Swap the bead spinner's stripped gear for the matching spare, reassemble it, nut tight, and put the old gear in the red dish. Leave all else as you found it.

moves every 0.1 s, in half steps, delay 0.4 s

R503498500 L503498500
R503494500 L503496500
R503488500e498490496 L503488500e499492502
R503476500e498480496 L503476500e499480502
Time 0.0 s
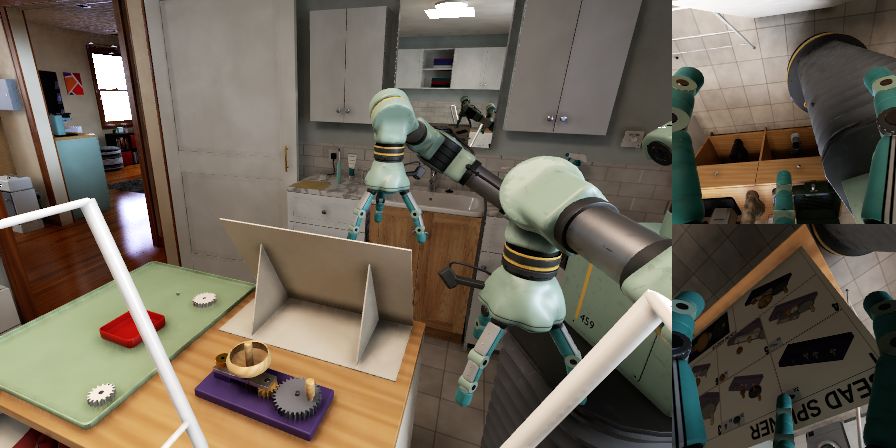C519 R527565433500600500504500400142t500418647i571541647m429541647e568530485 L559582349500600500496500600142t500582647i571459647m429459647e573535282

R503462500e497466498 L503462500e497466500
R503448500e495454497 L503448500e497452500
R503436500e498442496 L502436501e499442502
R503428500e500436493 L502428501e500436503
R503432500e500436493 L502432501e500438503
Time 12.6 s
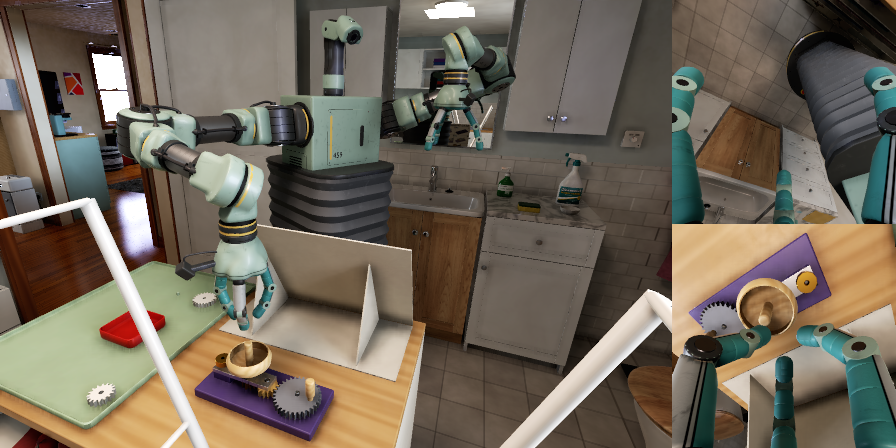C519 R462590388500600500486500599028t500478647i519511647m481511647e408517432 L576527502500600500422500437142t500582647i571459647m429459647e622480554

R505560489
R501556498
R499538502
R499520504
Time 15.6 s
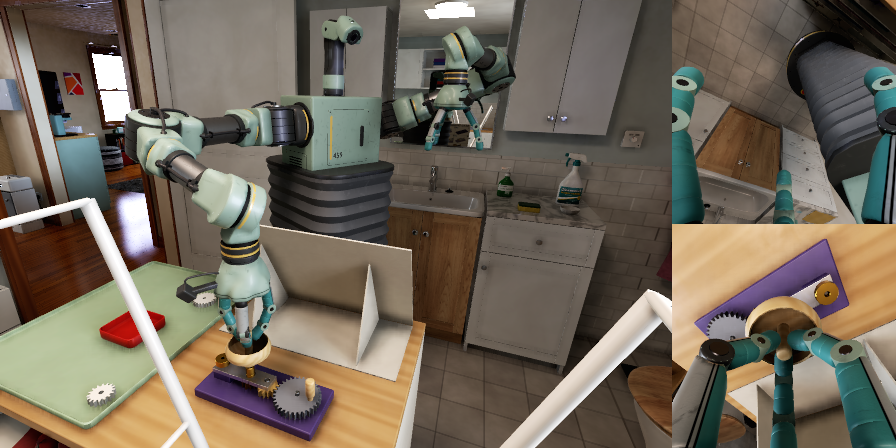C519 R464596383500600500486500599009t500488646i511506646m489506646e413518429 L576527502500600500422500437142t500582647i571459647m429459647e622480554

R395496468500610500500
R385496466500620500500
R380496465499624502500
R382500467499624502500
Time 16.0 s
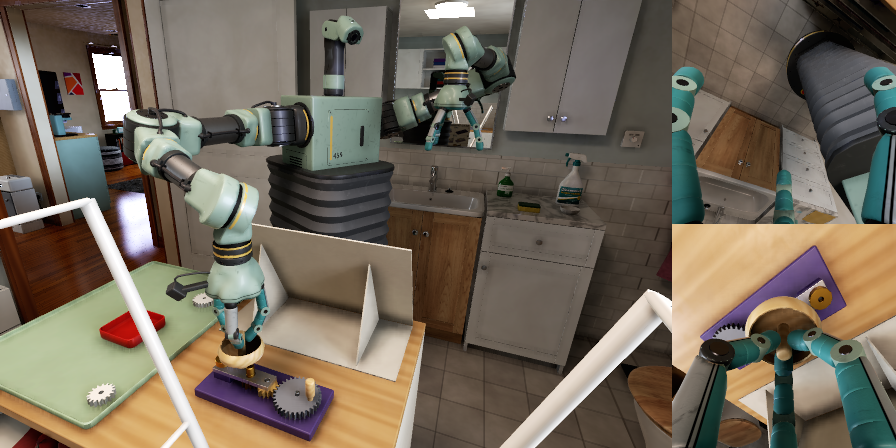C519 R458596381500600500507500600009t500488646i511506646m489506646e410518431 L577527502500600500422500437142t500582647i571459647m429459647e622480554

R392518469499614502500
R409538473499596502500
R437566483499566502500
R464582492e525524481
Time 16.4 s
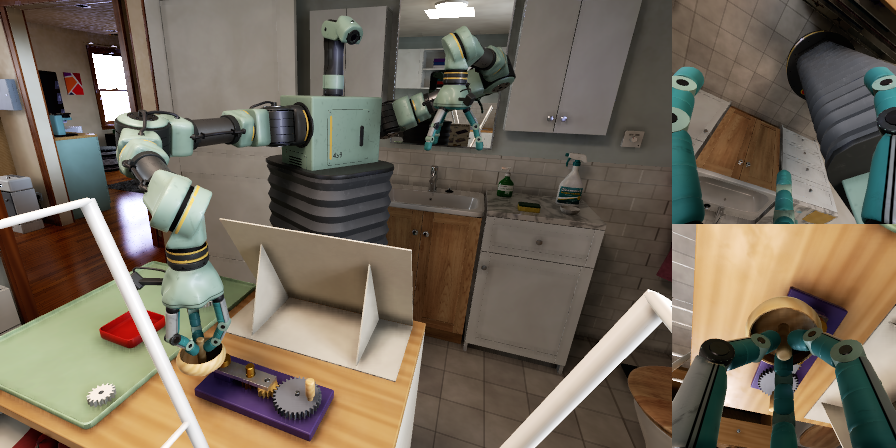C519 R441596376500600500564500577009t500488646i511506646m489506646e404520434 L576527502500600500422500437142t500582647i571459647m429459647e622480554

R486580500e528524481
R496566502t500506498i493496496m508496496e527520482
R499540504t500502499i497499499m503498499
Rt500499500i501500500m499500500
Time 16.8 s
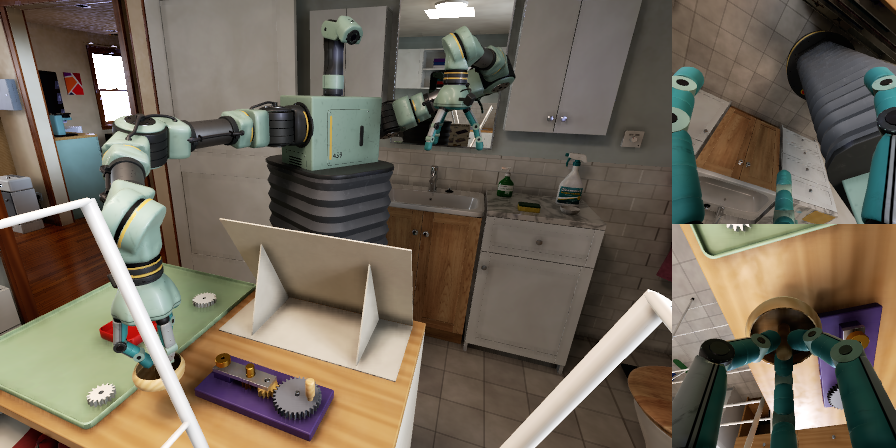C519 R427603371499600501593500537009t500488646i511506646m489506646e405522434 L576527502500600500422500437142t500582647i571459647m429459647e622480554

Rt500498500i502501500m498501500
Rt500497500i503501500m497502500
Rt500496500i503502500m497502500
Rt500494500i506503500m495503500
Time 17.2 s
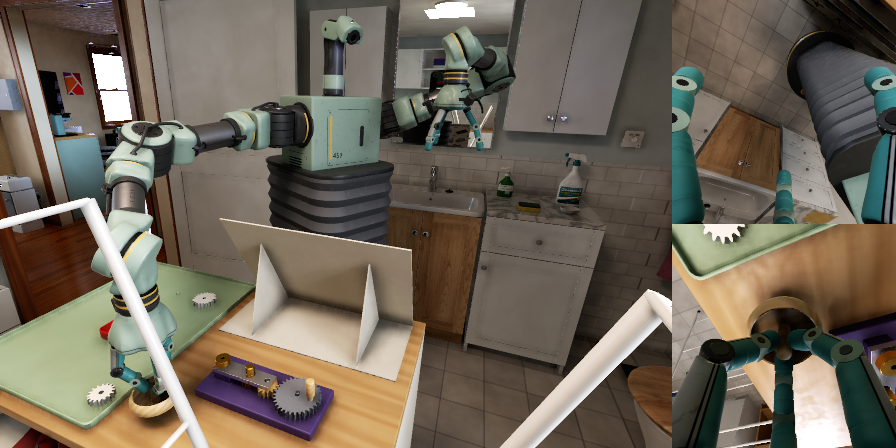C519 R426613371499600500594501534010t500487646i512507647m488506647e407525433 L577527502500600500422500437142t500582647i571459647m429459647e622480554

Rt500495500i505503500
Rm497502500
R500496503t500498500
Rm499501500
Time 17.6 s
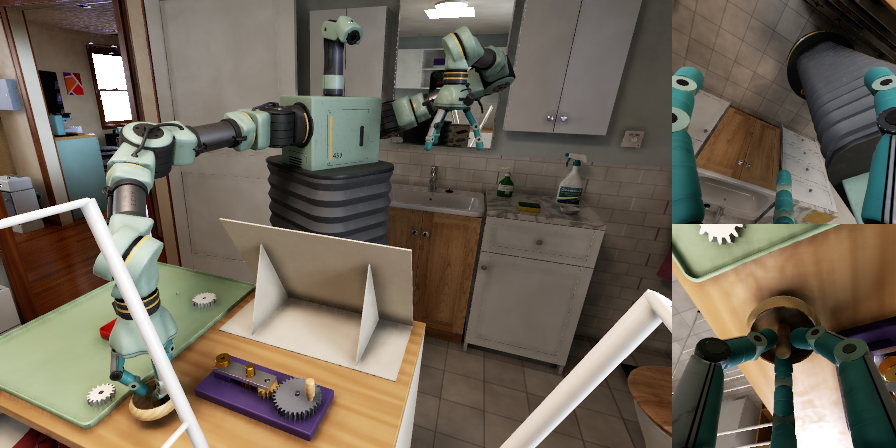C519 R426614371499600500594501534018t500483646i515508647m485508647e407525433 L576527502500600500422500437142t500582647i571459647m429459647e622480554

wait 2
R500474503
R504452505500504500500
R520440516498520499500
R540444533500542500500t500496500i504503500m496502500
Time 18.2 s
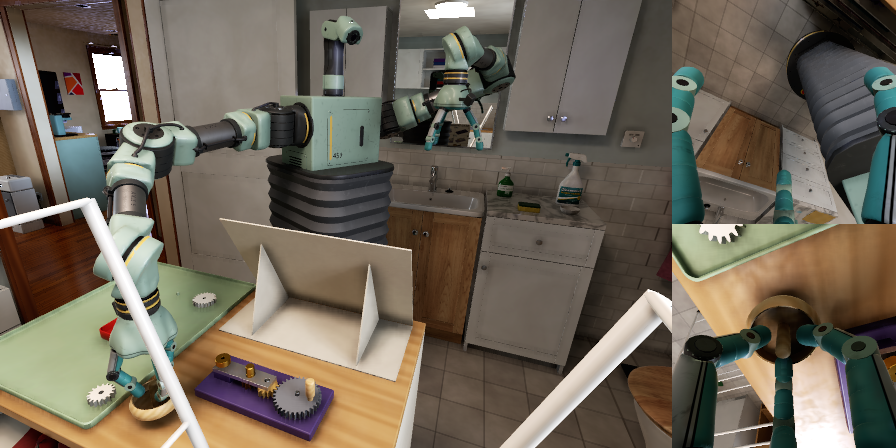C519 R426614371499600500594501534027t500478646i519511647m481511647e407525433 L576527502500600500422500437142t500582647i571459647m429459647e622480554

R566462553500570500500t500495500i505503500m495503500
R587478568500590500500
R597488575500600500500t500498500
R595494573500600500500
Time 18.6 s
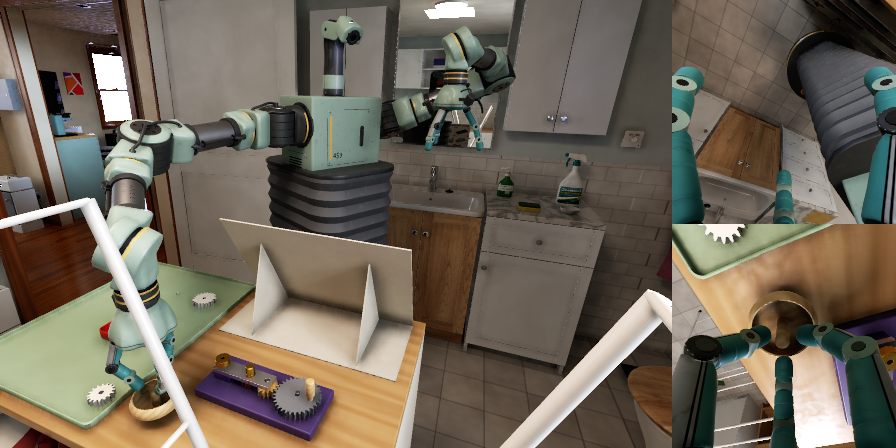C519 R428608372499600500595501530028t500478646i519511647m481511647e404522434 L576527502500600500422500437142t500582647i571459647m429459647e622480554

R580496563501586498500
R561496549501566498500
R539496532501542498500
hold
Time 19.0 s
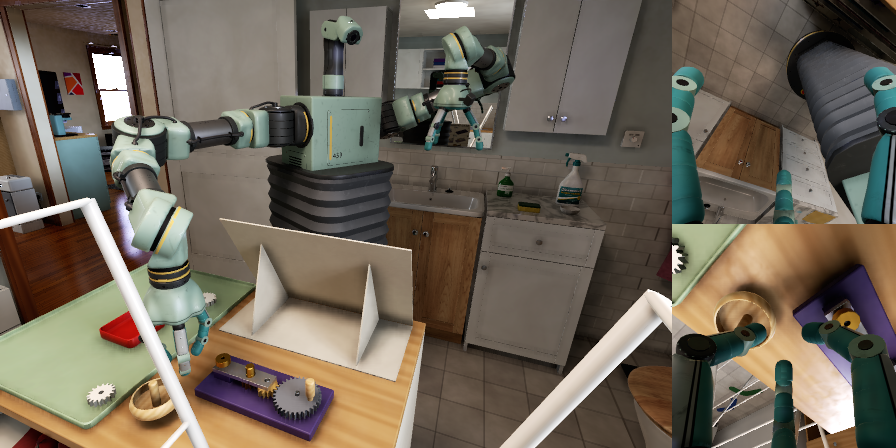C519 R442605382499600500598501479038t500473647i524514647m476514647e402522436 L576527502500600500422500437142t500582647i571459647m429459647e622480554

hold
hold
hold
hold
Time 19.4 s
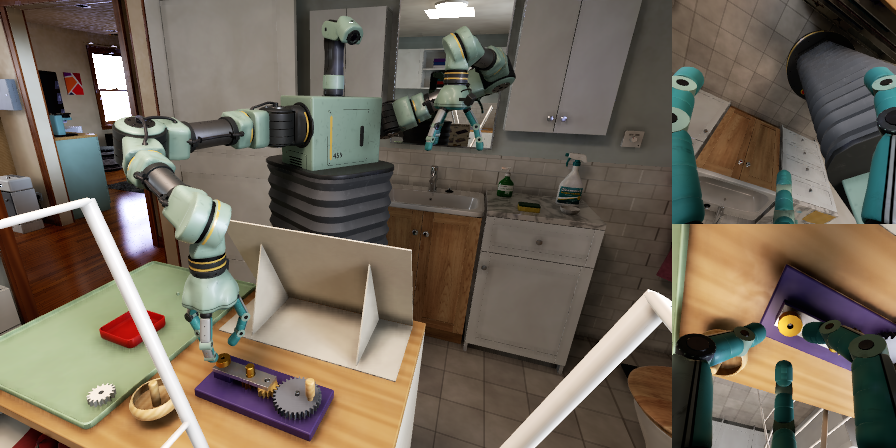C519 R449605388499600501588501453039t500473647i524514647m476514647e403522435 L576527502500600500422500437142t500582647i571459647m429459647e622480554

R499512504498514499500
R499528504497526500500
R499542504497526500500
R499544504497518500500t500504500i496498500m504498500
R499532504t500505500i495498500m505497500
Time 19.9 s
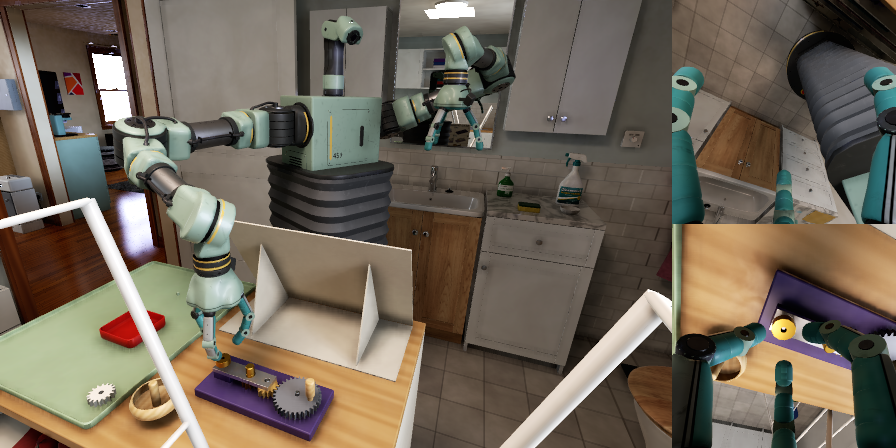C519 R450605388500600501587501451039t500473647i524514647m476514647e403522435 L576527502500600500422500437142t500582647i571459647m429459647e622480554

R499518504t500505500i495498500
Rt500505500i495497500m505497500
Rt500505500i496497500m505497500
Rt500505500i495497500m505497500
